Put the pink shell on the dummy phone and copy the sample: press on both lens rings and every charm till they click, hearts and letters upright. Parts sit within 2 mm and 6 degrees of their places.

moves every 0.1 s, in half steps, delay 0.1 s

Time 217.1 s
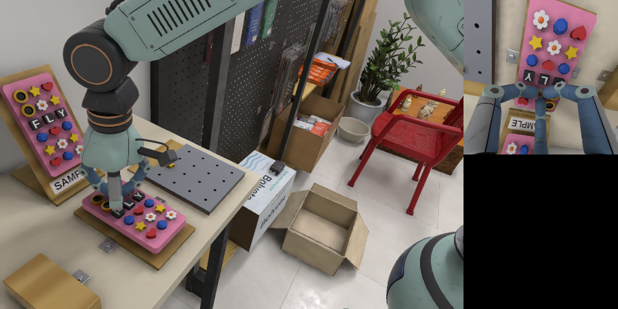C537 R466605348500600500430500429011t500486632i511506633m488507632e540498341

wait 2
Rt500506496i493495495m508495494
R500500500t500502499i497498498m503498498
Rt500499500i501501500m499501500
R500498500t500497500i503502500m497502500
R500490500t500494500i505503500m495503500
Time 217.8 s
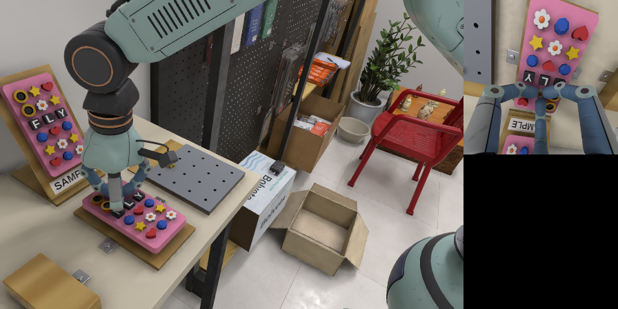C537 R466605349500600500430500429011t500486633i511506633m488507632e540498341

R500482502500502500500t500494500i507504500m495503500
R505480513500508500500m496502500
R513484528500514500500
R525492543500524500500
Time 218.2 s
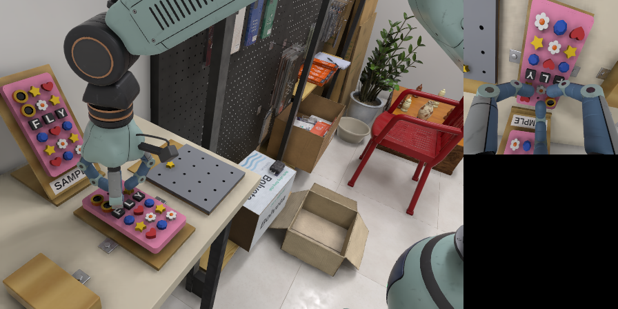C537 R466602350500600500428500430024t500480633i517510632m483510632e541496342

R532498556500532500500
R534498566500538500500
R537502569500538498500
R537506569500538498500
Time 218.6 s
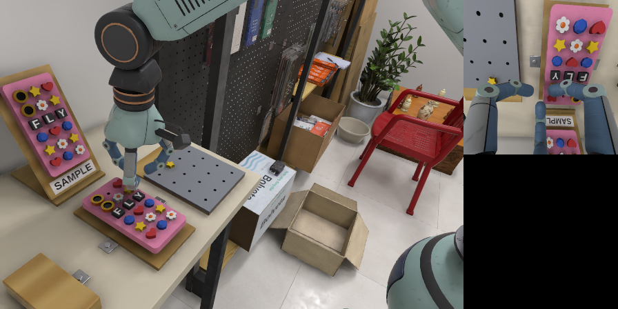C537 R473601361500600500415500448026t500479633i518510633m482510632e545493347

R536514567500538500500
R531524562500536500500
R527532551500530500500
R518530535502520500500
